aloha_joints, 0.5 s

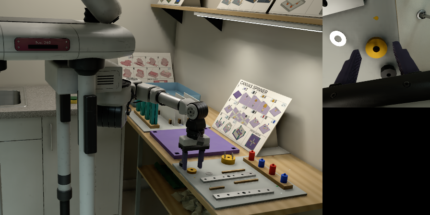R joints -62 91 92 137 91 88 20, 567 -39 35, 0 -1 -100, -100 9 0, 55. Torso joints 688. Base. Camera -192 -1187 644, 45 85 -27, 89 -45 6
[-1.081, 1.580, 1.604, 2.391, 1.585, 1.534, 0.350, 0.50, 0.688, 0.000, 0.000, 0.000]

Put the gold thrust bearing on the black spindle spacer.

[-1.077, 1.569, 1.638, 2.389, 1.618, 1.521, 0.347, 0.14, 0.688, 0.000, 0.000, 0.000]
